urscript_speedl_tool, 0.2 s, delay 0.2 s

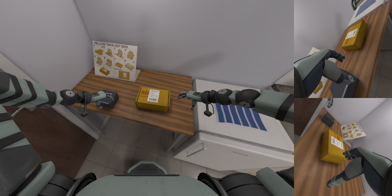R 231 480 339, -13 98 12, -70 -18 69, 81, tips 12 -11 103, 18 89 104, 3 89 105, -11 91 103. L -240 482 339, 12 98 13, -70 18 -70, 60, tips 12 -3 105, 20 -76 106, 6 -76 106, -9 -34 55. Base. Head 0 52. Camera 634, 0 79 62, 100 0 0

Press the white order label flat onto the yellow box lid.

speedl(in_tool([-0.001, -0.002, -0.002, 0.00, 0.00, 0.00]), a=5) # right
rq_move(1) # right
set_thumb([0.000, 0.000, 0.000]) # right
set_index([0.000, 0.000, 0.000]) # right
set_middle([0.000, 0.000, 0.000]) # right
set_ring([0.000, 0.000, 0.000]) # right
speedl(in_tool([0.000, 0.000, 0.000, 0.00, 0.00, 0.00]), a=5) # left
rq_move(0) # left
set_thumb([0.000, 0.011, -0.005]) # left
set_index([0.000, -0.027, -0.004]) # left
set_middle([0.000, -0.013, 0.000]) # left
set_ring([0.000, 0.000, 0.000]) # left
set_base([0.000, 0.000, 0.00])
set_head([0.00, 0.00])
